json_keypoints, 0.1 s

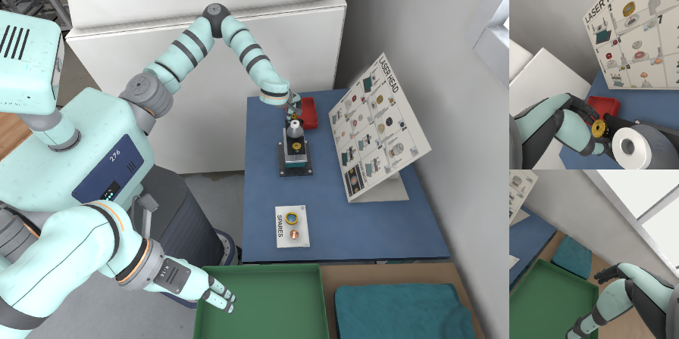R 480 -139 351, 0 0 -100, 100 0 0, 81, tips 13 -10 103, 18 89 104, 3 90 105. L 421 472 158, -1 0 -100, -12 -99 0, 35, tips 13 -15 105, 18 -63 105, 3 -63 105. Base. Camera 636 -160 801, -32 48 -82, 91 41 -11
{"right": {"points": [480.5, -139.0, 470.8, 429.7, -139.0, 351.0, 530.3, -139.0, 350.6], "thumb": [12.6, -10.3, 103.3], "index": [17.8, 89.0, 104.3], "middle": [3.4, 89.6, 105.3]}, "left": {"points": [422.2, 471.8, 278.1, 418.0, 444.6, 158.1, 424.7, 499.2, 158.1], "thumb": [12.9, -15.3, 104.5], "index": [18.0, -62.7, 105.0], "middle": [3.1, -63.1, 105.0]}, "base": [0.0, 0.0, 0.000]}

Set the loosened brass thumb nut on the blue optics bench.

{"right": {"points": [480.3, -138.8, 470.9, 429.6, -138.9, 351.1, 530.2, -138.9, 350.8]}, "left": {"points": [422.0, 472.7, 278.4, 406.1, 449.2, 158.6, 437.0, 494.9, 158.3], "thumb": [13.0, -14.8, 104.6], "index": [18.0, -62.6, 105.0], "middle": [3.1, -63.2, 104.9]}}
